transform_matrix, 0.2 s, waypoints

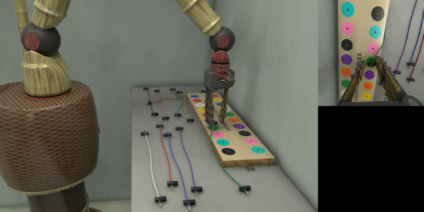R 578 -305 67, 1 0 -100, -99 13 -1, 35. Base. Camera 55 -1056 475, 35 86 -37, 93 -37 0
matrix: -0.127 -0.992 0.008 0.578 -0.992 0.127 0.003 -0.305 -0.004 -0.008 -1.000 0.067; gripper: 0.035
base: 0.000 0.000 0.000

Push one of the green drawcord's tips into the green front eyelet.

matrix: -0.127 -0.992 0.004 0.577 -0.992 0.127 0.003 -0.305 -0.004 -0.004 -1.000 0.070
